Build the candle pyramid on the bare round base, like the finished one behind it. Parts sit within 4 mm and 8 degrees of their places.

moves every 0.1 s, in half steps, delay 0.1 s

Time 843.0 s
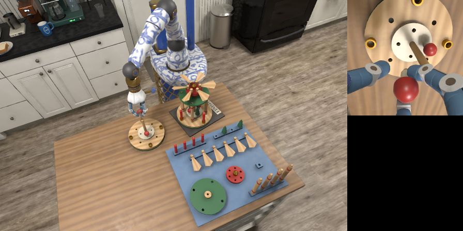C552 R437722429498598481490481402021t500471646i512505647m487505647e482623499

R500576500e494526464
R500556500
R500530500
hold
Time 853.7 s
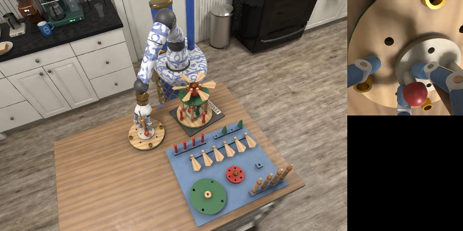C552 R437746429490596475474473407037t500459646i517508647m483508647e480629491

Ri508504501m492504501
hold
hold
hold
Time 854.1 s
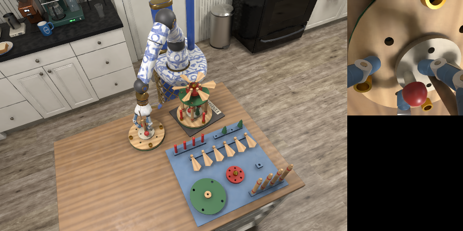C552 R437746429490596475474473407049t500459646i525512648m475512648e480629491

hold
R500488500t500505500i497501499m503500499
R500474500t500511500e515492508
R502450499500502500500t500512500
R504426499502506499500t500505500i498500499m502500499
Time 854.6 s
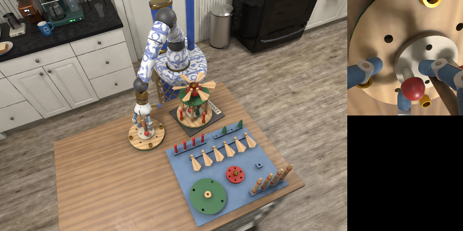C552 R437743429490596475474473407042t500466646i523513647m477513647e483627493

R510402499502510499500t500503499i492496497m508496497
R518388499502512499500t500502500i499500500m500501500
R529382500501514498500t500503499i497498499m503498499
R539384499501516498500t500510497i490494496m510494495
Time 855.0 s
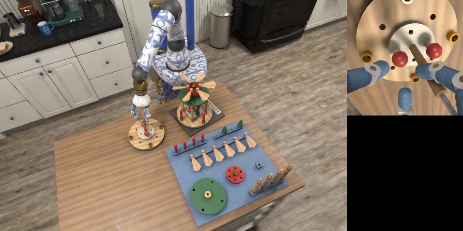C552 R439724429489596476468473409033t500471646i519511645m481511646e488622500

R551388498502516499500t500502501i503501501m497501501
R565394496502516499500t500503500i497498499m503498499
R578404496502518499500t500497502i508504503m492505503
R588414495502518499500
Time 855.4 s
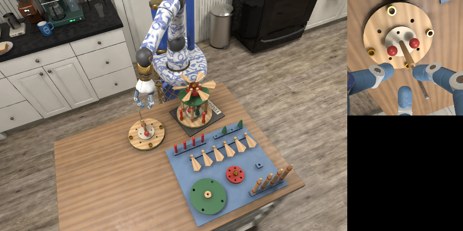C552 R452698428486597478456474414027t500476646i517510645m483510645e495615515

R598426495501520498500
R607436496501520498500
R613448496502520499500i501501500
R617458495502520499500
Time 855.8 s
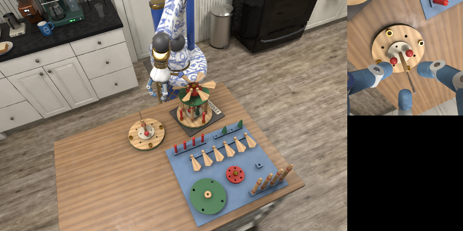C552 R470684427484597480445475420035t500474647i522512647m478513646e497614519

R621468494501520498500
R621476494499520498500e549514488
R621482494500520500500
R624490496500520500500
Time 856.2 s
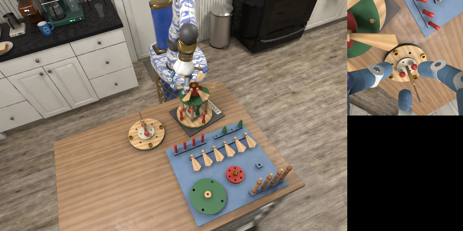C552 R496676426482597483433475430036t500474647i522513647m478513646e506615519

R623498494500522500500
R624504496499520498500
R624514496499520498500
R619524495500520500500
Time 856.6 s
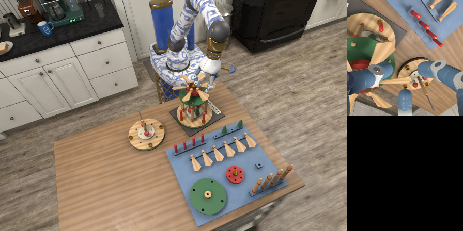C552 R522675425479597485423474441036t500474647i522513647m478513646e518621513

R615538494500518500500
R611552495500518500500
R601568496498518501500
R591582497498518499500
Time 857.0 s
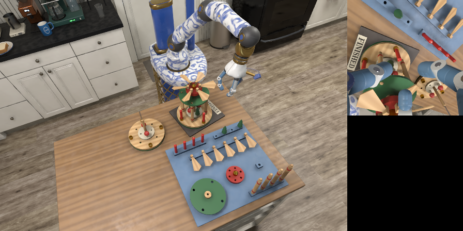C552 R547683423476596488416473453036t500474647i522513647m478513646e532633506

R576594497498516499500
R562604497498516501500
R547612497500514500500
R537614498499512498500
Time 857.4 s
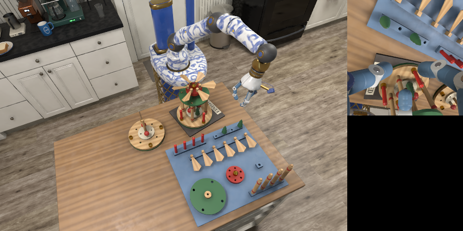C552 R564702423474596490411472465036t500474647i522513647m478513646e542645501

R522606498498510499500
R512594499498508499500
R506578500e521530502
R502560501500502500500e518526503
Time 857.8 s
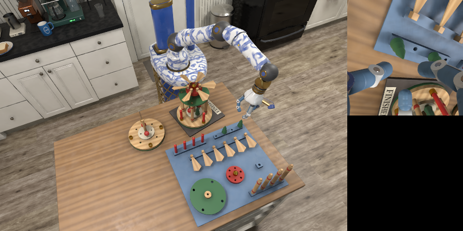C552 R570728422473596492408472473036t500474647i522513647m478513646e549657499

R500534500e508514500
hold
R500500500
hold
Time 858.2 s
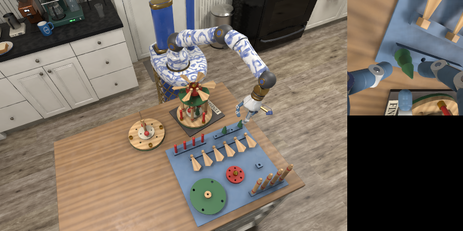C552 R570734422473596492408472473036t500474647i522513647m478513646e550659499

R500502500
R500514500
R499528498
R499534498
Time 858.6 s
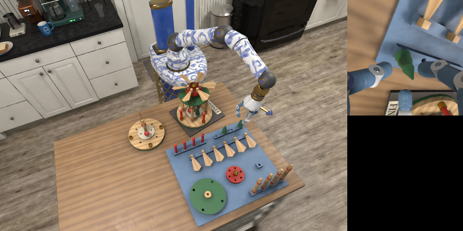C552 R570736422473596492408472473036t500474647i522513647m478513646e551660498

R499530498
R499518498
hold
R500500500
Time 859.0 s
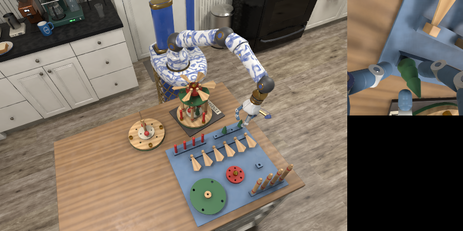C552 R570741422473596492408472473036t500474647i522513647m478513646e551662498

hold
Ri495497501m505497501
hold
Ri495497501m505497501
Ri494497500m506496500
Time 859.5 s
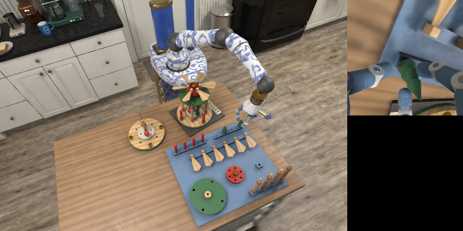C552 R570741422473596492408472473032t500474647i520511647m480511647e551662498

Ri493496499m507496499
Ri493496499m507496499
Ri492496498m508496498
Ri491497497m509496497
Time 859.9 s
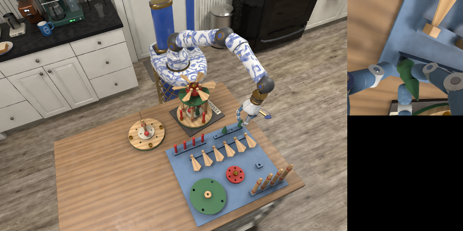C552 R570741422473596492408472473025t500474647i516508648m485508648e551662498

Ri490497497m509497497
Ri491498497
hold
hold
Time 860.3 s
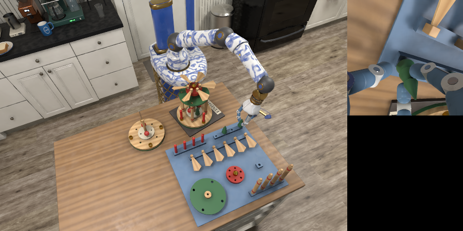C552 R570741422473596492408472473023t500474647i515506648m485507648e551662498

R500494500
R500488500
R500478500
R500468500
R498448499
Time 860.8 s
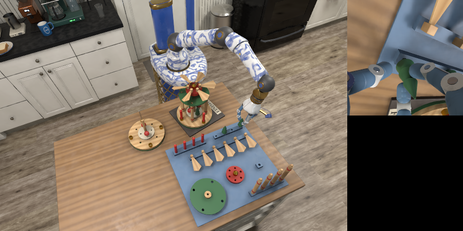C552 R570739422473596492408472473023t500474647i515506648m485506648e551661498

R495426497
R491404496
R484388496
R471384492
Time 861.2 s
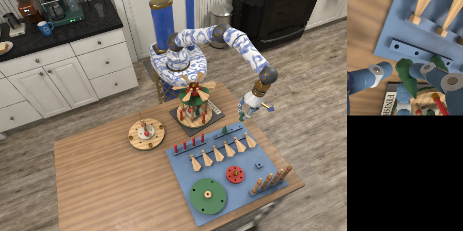C552 R570724421473596492408472473023t500474647i515506648m485506648e548655498

R457388487
R438400480
R421414473502500499500
R403440468
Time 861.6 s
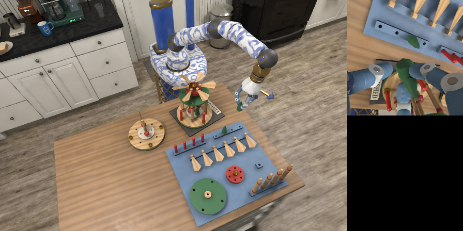C552 R561700419473596492408472473023t500474647i515506648m485506648e541648496

R392466465
R386486464500500500500
R382500467
R380508472499500498500
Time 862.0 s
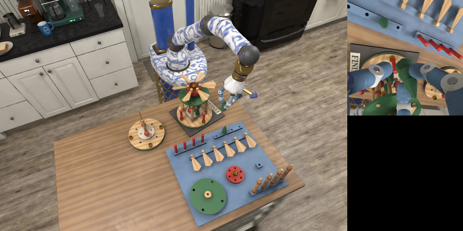C552 R538691412474596493408473473023t500474647i515506648m485506648e531641494

R379508479
R378508489500500500500e465478500
R379508498502500499500e465480502
R379506506
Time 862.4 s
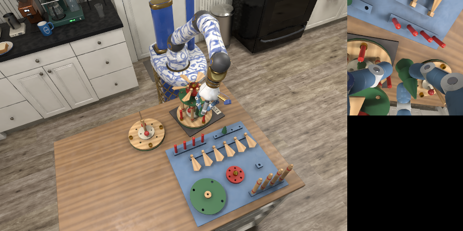C552 R512693407476597493407475472023t500474647i515506648m485506648e522635493

R379506512
R379506522500500500500
R381508528499500498500
R385516533
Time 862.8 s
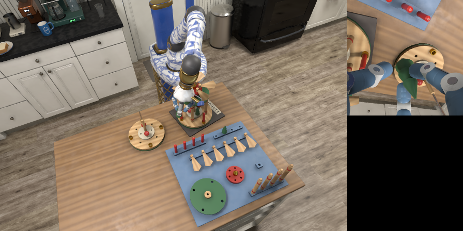C552 R486695411476597494407476472023t500474647i515506648m485506648e513630495

R387526535
R397546532
R406568529
R426588524502502499500
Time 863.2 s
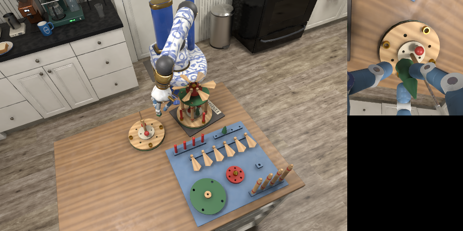C552 R460703419478597494407477472023t500474647i515506648m485506648e503626497

R445600518
R464606512500500500500
R479602508
R491580505
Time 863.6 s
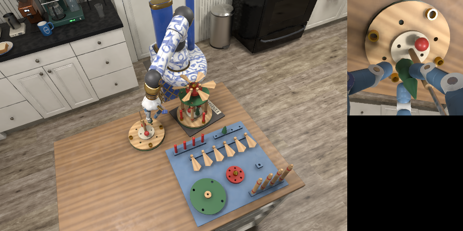C552 R450722422478597495406478472023t500474647i515506648m485506648e501629491

R496554501
R500526500
R501508502
hold
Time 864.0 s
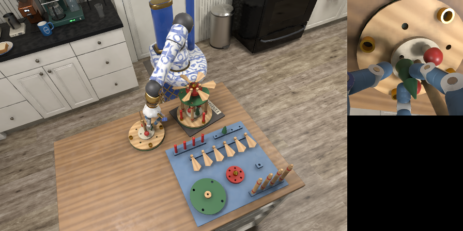C552 R448735423478597495406478473023t500474647i515506648m485506649e500633486

hold
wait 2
R499502498
R499506498
R498508501
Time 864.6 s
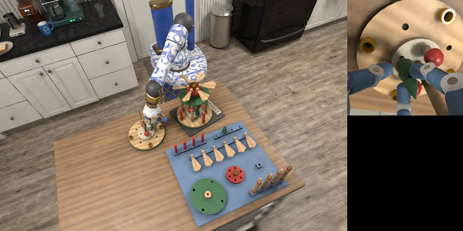C552 R448735423478597495407478472023t500474647i515506648m485506649e500634486

R498510501
R500510500
R500510500
R500510500
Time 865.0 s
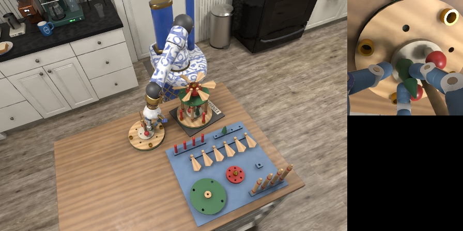C552 R448737423478597495407478472023t500474647i515506648m485506648e500634485

R500510500
R500508500
hold
R500500500
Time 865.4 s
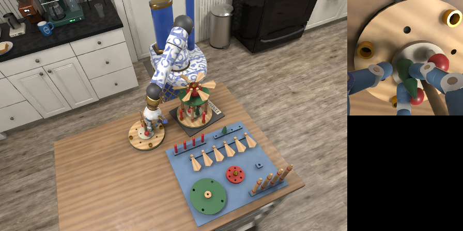C552 R448739423478597494407478472023t500474647i515506648m485506648e500635485

hold
hold
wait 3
R498498501i494499498m506499498
Ri499500500m501500500
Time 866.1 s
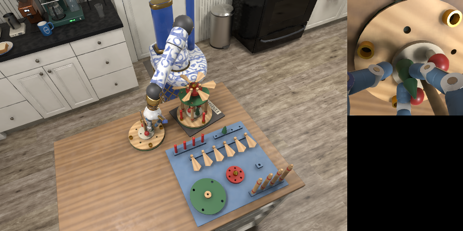C552 R448739423478597495407478472023t500474647i515506648m485506648e500635485

R500498500t500499500i501500500m499500500
R500496500t500498500i501501500m499501500
R500496500t500497500i502502499m498501499
R500496500t500497500m498502500
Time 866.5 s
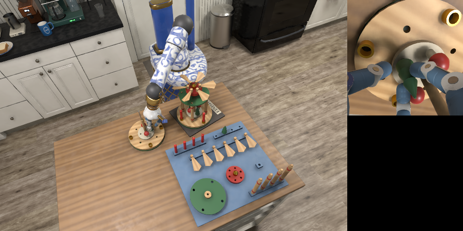C552 R448738423478597495407478472026t500473647i516506649m484507649e500635485

R500486500t500495500i506505499m494504499
R500472500t500497500i507506499m493506499
R502452499500496500500t500501500
R504430499500492500500t500503500i503503500m498503499
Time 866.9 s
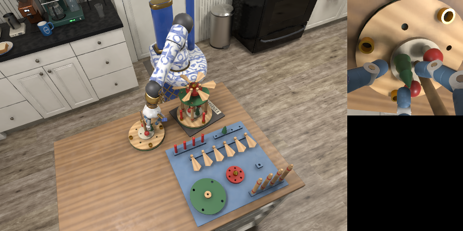C552 R448732423478597494407478471039t500469647i522511647m477512647e500632487

R506408498500488500500t500504500
R511392495499486498500t500504500i499501500
R520388490499484498500
R529390485500482500500
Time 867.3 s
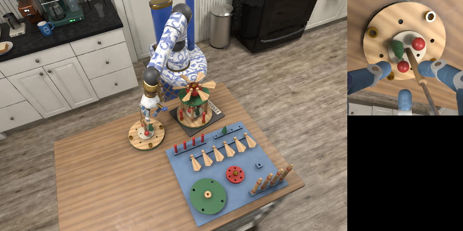C552 R450714422480598492409478464037t500473647i523513647m477513647e499627494

R546396478500482500500
R563408472500480500500
R582436460500478500500
R597464453500478500500
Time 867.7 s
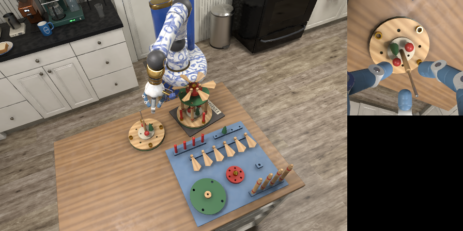C552 R461693416481597488416477451036t500474647i523513647m477513647e499623500

R605488453500478500500
R611504458500478500500
R613510465500476500500
R616510475498476501500
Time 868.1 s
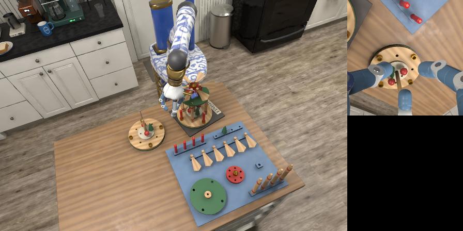C552 R483690407482597486425477438036t500474647i523513647m477513647e505626497

R616510490498476501500
R617508502498476501500
R617510514498478501500
R615512523498478501500
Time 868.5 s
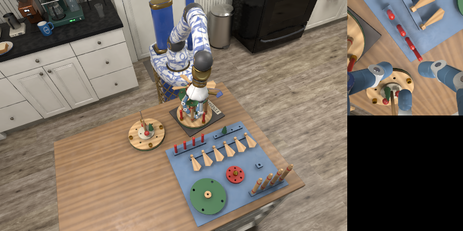C552 R512693405484597481439475425036t500474647i523513647m477513647e515628498

R611518530498478501500
R607528534498478501500e539500528
R597550532498480501500
R583572528498482501500
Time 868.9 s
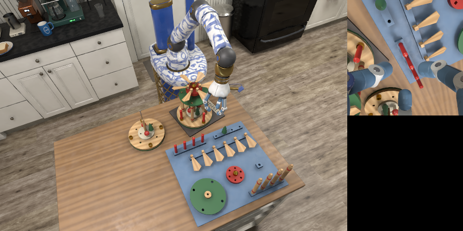C552 R535700411487596477452474416036t500474647i523513647m477513647e523628504

R562592522498482501500
R544604514498484501500
R527604509498486501500
R514598506498488501500
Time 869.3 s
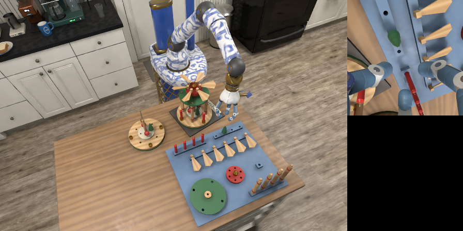C552 R545718414488596475461472412036t500474647i523513647m477513647e528631504

R507576504
R502552501500498500500
R500526500
R498508501
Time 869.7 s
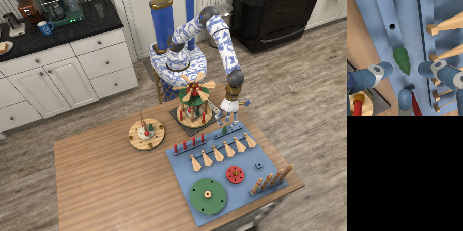C552 R546733415489596474465472411036t500474647i522513647m477513647e532636501

hold
hold
R500516500500498500500
R498532501
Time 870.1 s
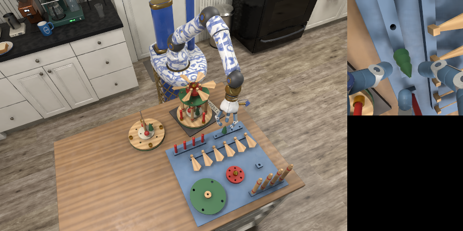C552 R546733415489596474465472411036t500474647i523513647m477513647e532636501

R498538499
R498536499499500498500
R498522501
hold
